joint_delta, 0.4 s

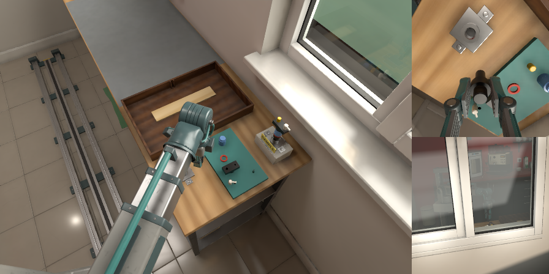R joints -57 95 66 49 0 -95 84, 367 477 896, 1 0 -100, 46 89 0, 24. Torso joints 580. Base. Camera 316 92 1659, 10 52 -85, 98 -20 -1

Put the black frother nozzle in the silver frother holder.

R446471490490505527579476
